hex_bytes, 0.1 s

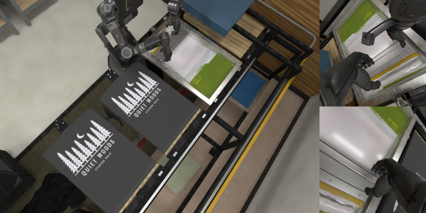R 175 1497 976, -33 91 26, 71 42 -56, 58, tips 15 11 124, 21 84 125, 4 84 125, -12 84 121, -28 86 110. L 214 1384 1134, -31 92 25, -72 -39 57, 58, tips 15 -10 124, 21 -83 125, 4 -84 125, -13 -84 121, -27 -86 109. Base. Camera 1568, 9 94 33, 100 -9 0

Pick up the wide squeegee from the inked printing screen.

81483A8488008008007318048328017FF7BE8008007D98008007CC8007FF7DB8007F28048008008008007167FF7D28017FF82980080083280080082B80080383B800800800800
